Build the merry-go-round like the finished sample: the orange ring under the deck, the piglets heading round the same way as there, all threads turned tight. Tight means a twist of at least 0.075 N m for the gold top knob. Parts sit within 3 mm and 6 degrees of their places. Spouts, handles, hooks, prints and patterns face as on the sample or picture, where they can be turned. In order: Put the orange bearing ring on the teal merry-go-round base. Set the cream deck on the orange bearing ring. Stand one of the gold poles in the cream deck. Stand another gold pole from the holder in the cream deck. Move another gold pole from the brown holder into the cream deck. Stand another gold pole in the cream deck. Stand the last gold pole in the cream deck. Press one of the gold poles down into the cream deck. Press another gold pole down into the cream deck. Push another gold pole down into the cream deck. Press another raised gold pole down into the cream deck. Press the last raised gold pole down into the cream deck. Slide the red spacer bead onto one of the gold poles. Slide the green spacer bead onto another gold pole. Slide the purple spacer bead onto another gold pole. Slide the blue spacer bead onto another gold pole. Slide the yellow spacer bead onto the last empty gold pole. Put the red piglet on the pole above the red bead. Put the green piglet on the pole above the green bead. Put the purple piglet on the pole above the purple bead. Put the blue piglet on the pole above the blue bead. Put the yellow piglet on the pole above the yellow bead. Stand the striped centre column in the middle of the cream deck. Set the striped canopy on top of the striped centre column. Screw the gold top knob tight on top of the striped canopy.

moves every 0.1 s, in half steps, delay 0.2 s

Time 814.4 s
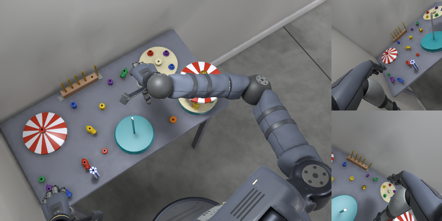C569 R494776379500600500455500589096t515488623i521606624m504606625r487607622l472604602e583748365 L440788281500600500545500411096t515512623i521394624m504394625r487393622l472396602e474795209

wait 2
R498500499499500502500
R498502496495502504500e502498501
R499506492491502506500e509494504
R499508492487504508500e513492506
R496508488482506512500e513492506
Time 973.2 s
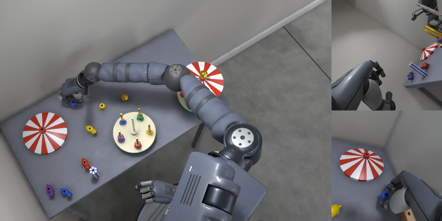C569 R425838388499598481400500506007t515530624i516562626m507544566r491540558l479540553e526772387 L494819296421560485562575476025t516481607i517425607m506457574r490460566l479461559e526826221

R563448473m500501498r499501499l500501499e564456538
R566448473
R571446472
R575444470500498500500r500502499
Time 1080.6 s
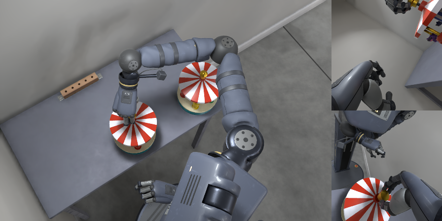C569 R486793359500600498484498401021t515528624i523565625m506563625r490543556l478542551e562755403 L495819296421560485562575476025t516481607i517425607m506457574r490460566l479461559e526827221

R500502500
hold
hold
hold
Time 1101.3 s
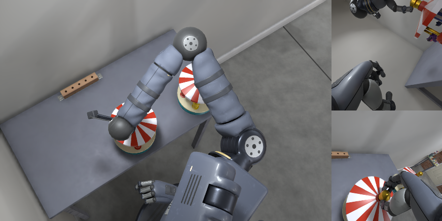C569 R486796359500600500533500595021t514528624i524564625m506565625r489542556l478542551e529716385 L495819296421560485562575476025t516481607i517425607m506457574r490460566l479461559e526827221

R501498498500444500500t500497500i500504500m500504500
R503500500500422500500t501494500i500507500m500508500r500499504l500500502
R502500501500408500500m500506500l501498505e565492529
R502500501500402500500i500505500r501497505l500499503
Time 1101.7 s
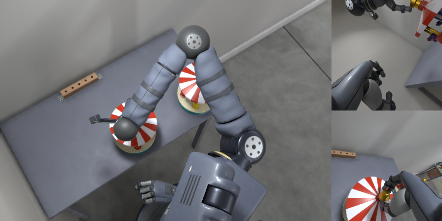C569 R486795359500600500512500599028t513525624i524568625m506568625r489542556l478542551e533715386 L494819296421560485562575476025t516481607i517425607m506457574r490460566l479461559e526827221

R500500500500402500500m501501500r500499505l501498505
R500500500500402500500r500499505e606524540
R502500501498402499500r500501503
R503500500498404499500r500500502l500500502e610528524
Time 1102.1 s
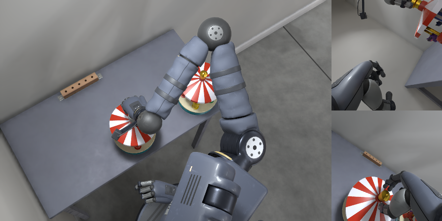C569 R486795359500600500452500588039t514520624i524574625m506574625r490540561l478540555e549715393 L495819296421560485562575476025t516481607i517425607m506457574r490460566l479461559e526827221

R500500500499408502500
R500498500499418502500t501500500r500500501e567512503
R499500502500428500500e539494496
R499500502498434499500
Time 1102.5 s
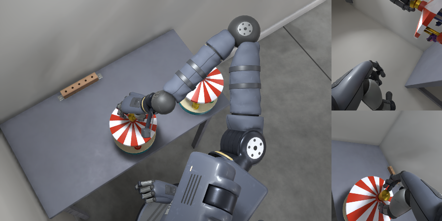C569 R487796359501600500406501534039t514520624i524574625m507574625r490540565l478539559e571721398 L495819296421560485562575476025t516481607i517425607m506457574r490460566l479461559e526827221

R497500500497438500500e521522508
R497498500499438502500e513554516
R500500503502438501500e503570520
R502502501500430500500e489578519
